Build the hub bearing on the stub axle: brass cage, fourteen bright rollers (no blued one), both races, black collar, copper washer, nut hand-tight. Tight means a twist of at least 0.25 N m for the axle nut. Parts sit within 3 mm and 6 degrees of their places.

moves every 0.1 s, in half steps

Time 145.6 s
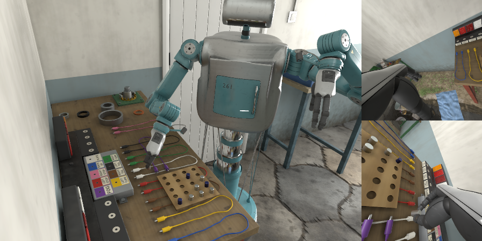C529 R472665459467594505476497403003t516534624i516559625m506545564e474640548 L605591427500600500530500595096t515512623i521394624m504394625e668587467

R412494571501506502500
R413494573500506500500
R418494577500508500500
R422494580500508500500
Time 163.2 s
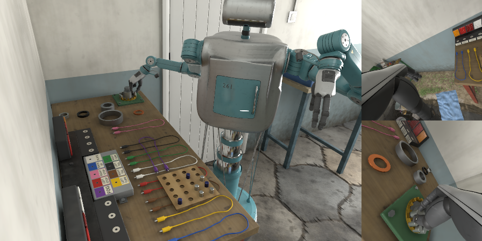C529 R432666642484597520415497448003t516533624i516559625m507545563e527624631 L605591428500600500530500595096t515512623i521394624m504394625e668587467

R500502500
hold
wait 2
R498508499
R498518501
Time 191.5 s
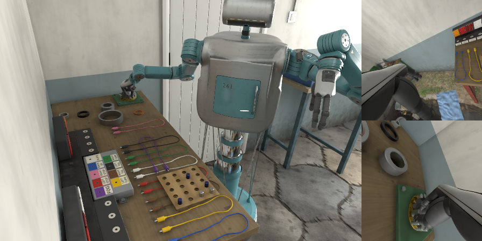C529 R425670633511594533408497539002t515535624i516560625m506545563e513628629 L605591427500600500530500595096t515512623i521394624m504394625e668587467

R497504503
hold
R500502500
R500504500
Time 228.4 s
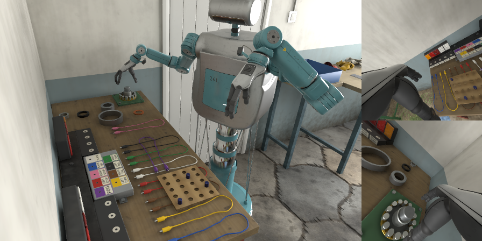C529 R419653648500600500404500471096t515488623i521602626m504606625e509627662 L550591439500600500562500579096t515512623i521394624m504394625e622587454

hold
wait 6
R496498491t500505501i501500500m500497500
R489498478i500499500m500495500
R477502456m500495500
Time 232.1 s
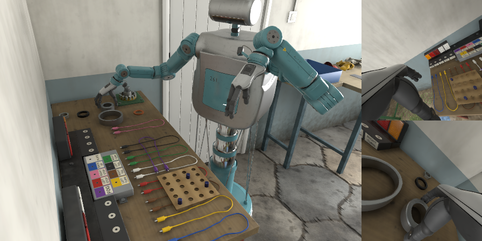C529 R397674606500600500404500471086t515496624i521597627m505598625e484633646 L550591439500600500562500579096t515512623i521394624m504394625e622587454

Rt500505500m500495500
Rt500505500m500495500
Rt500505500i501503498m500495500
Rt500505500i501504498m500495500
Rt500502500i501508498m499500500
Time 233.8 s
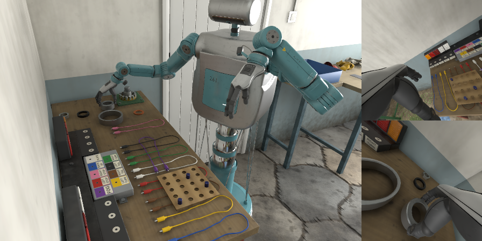C529 R398670607501600500404501471071t516507625i521593627m503593625e484632647 L549591439500600500562500579096t515512623i521394624m504394625e622587454

R528440547
R539436567
R545434577500498500500
R545432575
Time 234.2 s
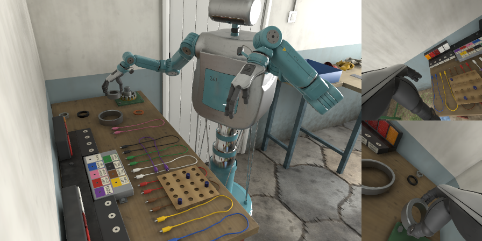C529 R406657621500600500405500470071t516507625i521593627m504593625e491629655 L549591439500600500562500579096t515512623i521394624m504394625e622587454

R545432575
R545436577
R546448579
R545466575
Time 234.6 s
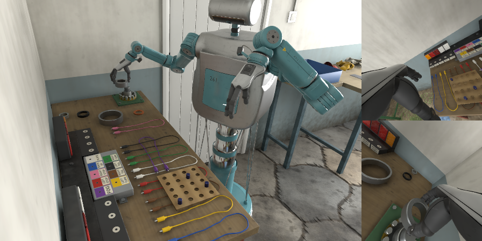C529 R414647635500600500405500469071t516507625i521593627m504593625e501627661 L549591439500600500562500579096t515512623i521394624m504394625e622587454

R536494558
R522520539
R511540520
R505548505
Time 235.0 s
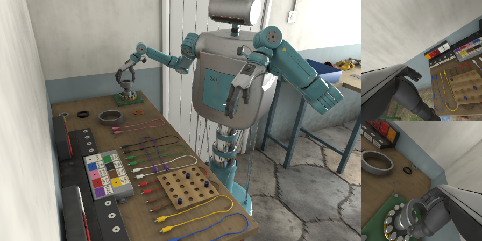C529 R420652645500600500405500470071t516507625i521593627m504593625e508628662 L549591439500600500562500579096t515512623i521394624m504394625e622587454

R501538498
R500520500t501542491
R500506500
hold
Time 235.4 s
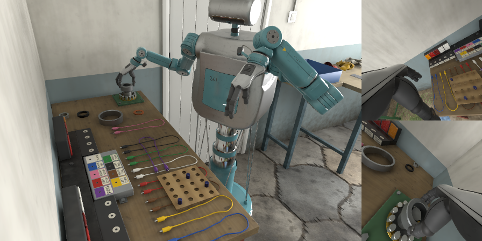C529 R420657645500600500405500470071t515507625i521593627m504593625e510630660 L549591439500600500562500579096t515512623i521394624m504394625e622587454

hold
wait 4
R502494499
hold
hold
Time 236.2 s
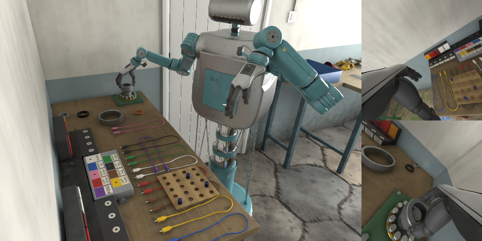C529 R420657645500600500405500470071t515507625i521593627m504593625e510630660 L549591439500600500562500579096t515512623i521394624m504394625e622587454

hold
R502502499
R505510497502500501500
R505520497
R502526499
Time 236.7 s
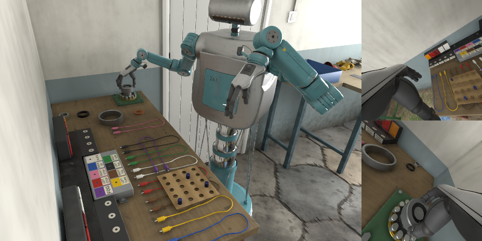C529 R421660644500600501405501470071t515507625i521593627m504593625e511631659 L549591439500600500562500579096t515512623i521394624m504394625e622587454

R500530500
R501530498t501542491i498477501m502479498
R501522498
R502512499
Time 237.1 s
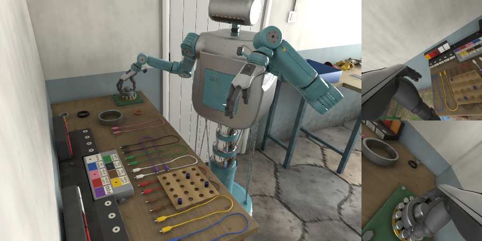C529 R420667644500600501405501470071t514507625i521593627m504593625e512633658 L549591439500600500562500579096t515512623i521394624m504394625e622587454

hold
R500498500
hold
hold
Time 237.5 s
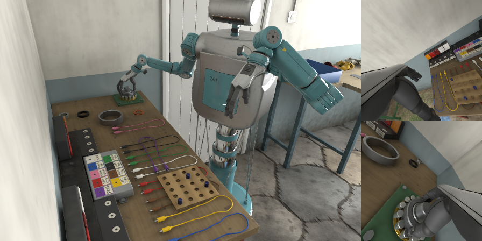C529 R421668644500600501405501470071t513507625i521593627m504593626e513633657 L549591439500600500562500579096t515512623i521394624m504394625e622587454

R500498500t502532495i498483501m502484498
Rt501511500i499494501m501494500
R502496501t500499500i500501500m500501500
Rt500499500
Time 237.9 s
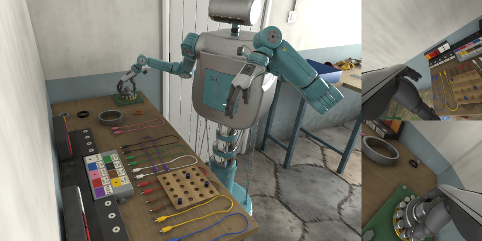C529 R420668644500600501405500470074t513505625i521594627m504594626e513634657 L549591439500600500562500579096t515512623i521394624m504394625e622587454

Rt500499500i500502500m500502500
R502500501501500498500t500496500i500503499m500504500
Rt501490499i500507498m500507500
Rt501490500i500508498m500505500
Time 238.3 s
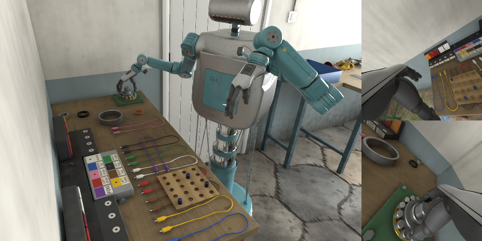C529 R421667644500600501405501470081t514502625i521597627m504598626e512633658 L549591439500600500562500579096t515512623i521394624m504394625e622587454

Rt501493500i500507498m500501500
R500500500t501498500m500498500
R500496500i499500500
R500482500i500499501
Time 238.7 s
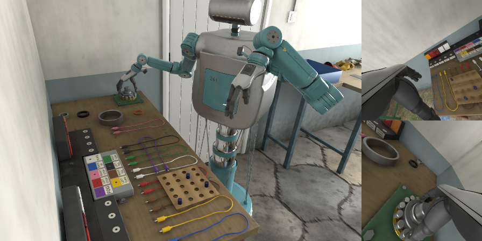C529 R421667644501600501405501470091t515495624i521604625m504598626e512633658 L549591439500600500562500579096t515512623i521394624m504394625e622587454

R500466500i500497501
R500448500i500496501
R500438500i500497500
R501452498i500498499
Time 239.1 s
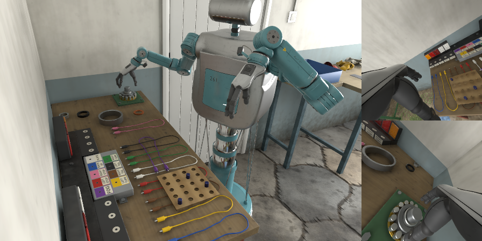C529 R421656644500600501405501470086t515496624i521596627m504598626e510630660 L549591439500600500562500579096t515512623i521394624m504394625e622587454

R501472498i500501499
R500488500i500503498
Ri500504498
Ri500504498
Ri500504498
Ri500504498
Ri500504498
Ri500504498
Ri501504498
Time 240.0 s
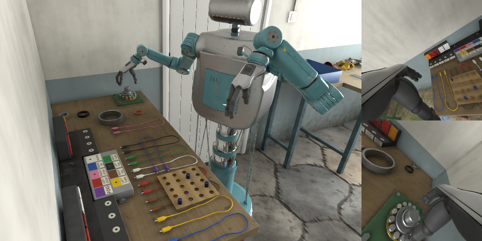C529 R421653644501600501405501470085t515495624i521593628m504598626e509629661 L549591439500600500562500579096t515512623i521394624m504394625e622587454

Ri501504498
Ri501504498
Ri500504498
Ri500504498
Ri500504498
Ri500504498
Ri500504498
R498500499i500505498
R498500493t500505500i500505498m500496500
R495498480i500500498
R492498454t500505500i500499498m500496500
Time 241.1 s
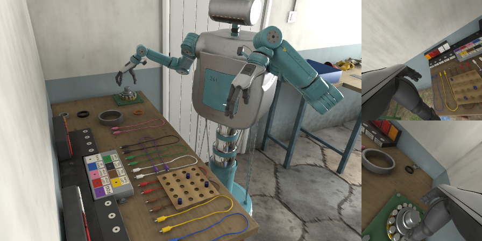C529 R420653642501600501405501470081t515499624i521594627m504595626e509629661 L550591439500600500562500579096t515512623i521394624m504394625e622587454

R488502424501500502500t500504500i500497498m500496500
R486508403t500504500i500505499m500499499
R485512392501500502500t501519500i500495501m500493499
R483516389t500502500i500499500m500499500
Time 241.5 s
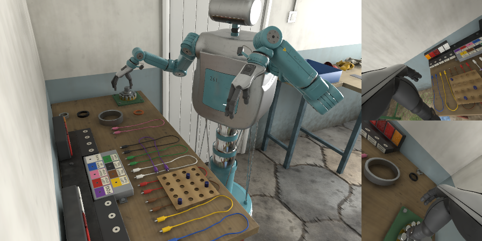C529 R417655623499600503405500470071t515506625i521594626m504592625e502632657 L550591439500600500562500579096t515512623i521394624m504394625e622587454

R482520387501500502500t501514500i500488500m500494500
R482522387t500491500i500500499m500501501
R481522389501500502500m500501500
R483522389
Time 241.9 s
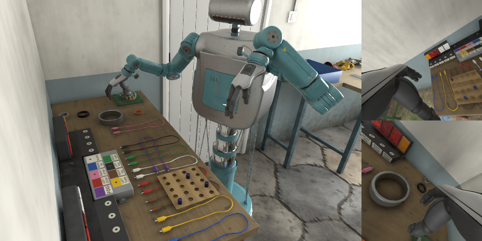C529 R413659600498600504405499470066t516507625i521588626m504589626e490634649 L549591439500600500562500579096t515512623i521394624m504394625e622587454

R484522387
R483522396499500502500
R486522409501500502500
R492522433
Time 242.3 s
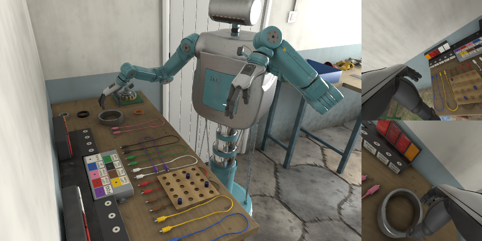C529 R409664578497600505405499470072t515503625i521590625m504590625e479637636 L549591439500600500562500579096t515512623i521394624m504394625e622587454

R496520463
R498514485
hold
hold
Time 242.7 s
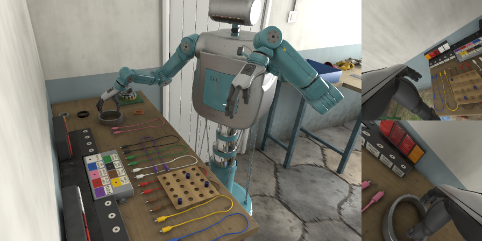C529 R409667573497600505405498470072t515503625i521590625m504590625e478638633 L549591439500600500562500579096t515512623i521394624m504394625e622587454

hold
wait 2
R502510501
R502520501
R502528501
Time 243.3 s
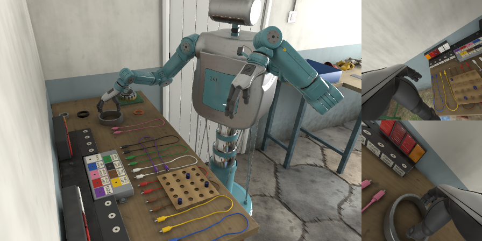C529 R409669573497600505405499470072t515503625i521590625m504590625e479639633 L550591439500600500562500579096t515512623i521394624m504394625e622587454

R500530500
R500524500
R500514500t500496500i500504500m500504500
Rt500490500i500510500m500510500
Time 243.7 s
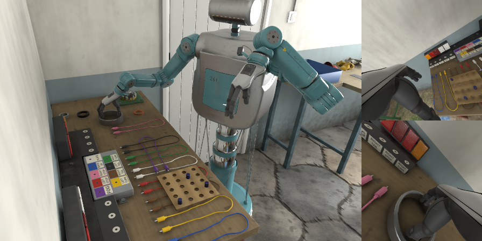C529 R409674573497600505405499470073t515503625i521591626m504591625e480640632 L549591439500600500562500579096t515512623i521394624m504394625e622587454

Rt500486498i500511500m500514500
Rt500488498i500508500m500517500
Rt500486496i501511497m500519498
Rt500483495i501512496m499520497
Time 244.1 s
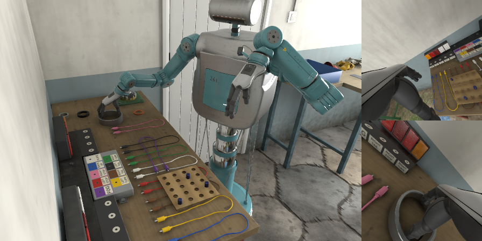C529 R409674573497600505405498470081t515501626i521598627m505595627e480640632 L550591439500600500562500579096t515512623i521394624m504394625e622587454

Rt500479494i501512496m499521497
Rt502476492i501513495m499522496
Rt501473491i501513495m499523495
Rt502469489i501514494m498524494
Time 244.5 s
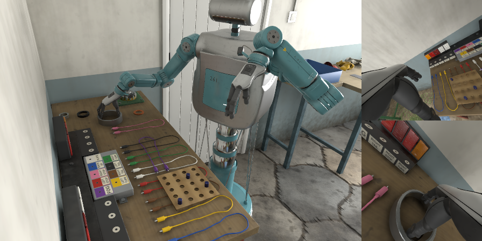C529 R409674573497600505405498470081t515503627i521600626m505598627e480640632 L550591439500600500562500579096t515512623i521394624m504394625e622587454

Rt503467488i501515494m498525494
Rt500464487i501516494m498526493
Rt501462485i501517493m498527492
Rt502460484i502517493m498529492
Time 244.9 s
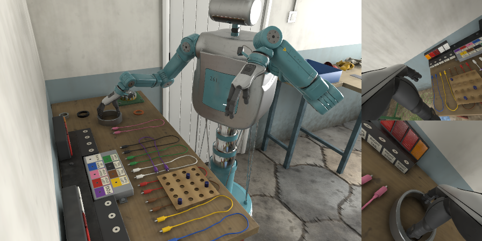C529 R409673573496600505404498470081t515504626i520601626m504599627e480640632 L550591439500600500562500579096t515512623i521394624m504394625e622587454

Rt503458482i502518492m498529491
Rt503456480i502519492m498531490
Rt504455480i503520491m498532489
Ri503521491m498533489
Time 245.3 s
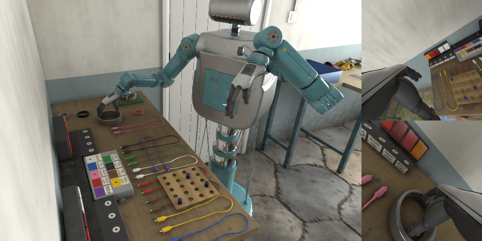C529 R409673573496600505405497470082t515504627i520601625m504600626e481640633 L550591439500600500562500579096t515512623i521394624m504394625e622587454

Rt504454479i503521490m498534488
Rt505453479i503520492m497534488
Rt505452478i503519492m497535487
Rt505451477i502517493m497535487
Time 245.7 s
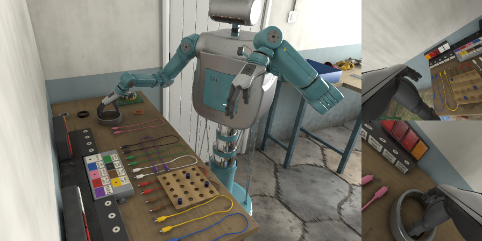C529 R409673573496600505405498470082t515505627i521603624m505601626e480640632 L550591439500600500562500579096t515512623i521394624m504394625e622587454

Rt505450476i502515493m496536486
Rt505450476i502512496m496537486
Rt506450476i501510497m496538485
Ri501508498m496539484
Rt506450476i501507498m495540484
Rt506450476i501505499
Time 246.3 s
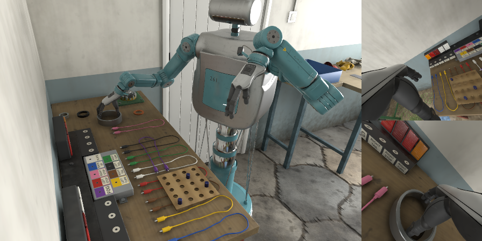C529 R409673573496600505405498470082t516504627i521602624m505601626e480640633 L550591439500600500562500579096t515512623i521394624m504394625e622587454

Ri501504500
Rt507450476i501503500
Ri501503499m495540484
Rm494541484
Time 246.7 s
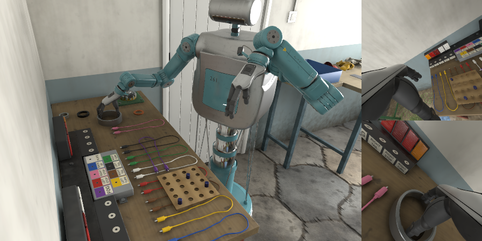C529 R409673573496600505405498470082t516504627i521601626m505600626e480640633 L550591439500600500562500579096t515512623i521394624m504394625e622587454

Rm494541484
hold
Rt507451476i501503499
Ri501502499
Ri500501500
Ri500500501
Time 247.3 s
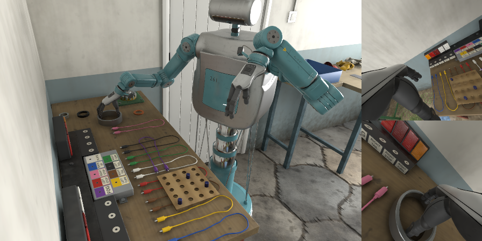C529 R409673573496600505405497470081t517503627i521600625m504599626e481640633 L550591439500600500562500579096t515512623i521394624m504394625e622587454

Ri500498501
Ri500499500
Ri500502499
Ri500506498
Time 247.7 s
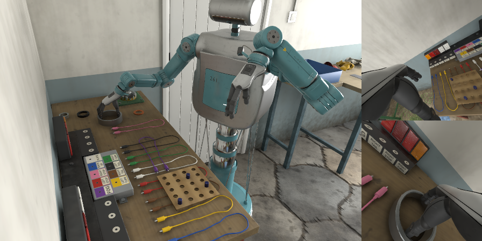C529 R409673573495600505405497470081t517502627i521599626m503598627e481640633 L550591439500600500562500579096t515512623i521394624m504394625e622587454

Ri500506499
Ri500507498m496542483
Ri500508498
Ri500509497m497542484
Ri500510496
Ri500511496
